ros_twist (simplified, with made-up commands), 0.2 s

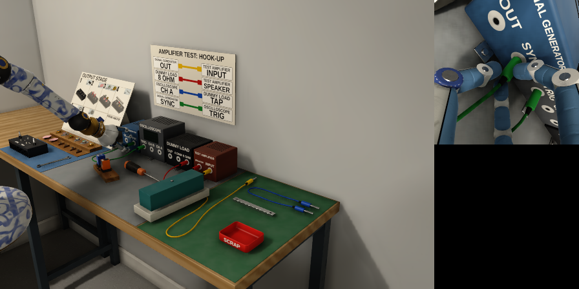R 657 324 43, 77 22 -59, 52 -76 40, 16, tips 0 -15 146, 13 10 143, -17 1 145. Base. Camera 110 -1204 631, 51 79 -35, 84 -55 -1

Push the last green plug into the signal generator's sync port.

twist: {linear: {x: -0.027, y: -0.010, z: 0.011}, angular: {x: 0.00, y: 0.00, z: 0.00}}
gripper: {position: 0.017}
thumb: {thumb_x: 0.000, thumb_y: -0.005, thumb_z: 0.001}
index: {index_x: 0.000, index_y: 0.000, index_z: 0.000}
middle: {middle_x: -0.006, middle_y: 0.006, middle_z: 0.002}
cmd_vel: {linear: {x: 0.000, y: 0.000}, angular: {z: 0.00}}
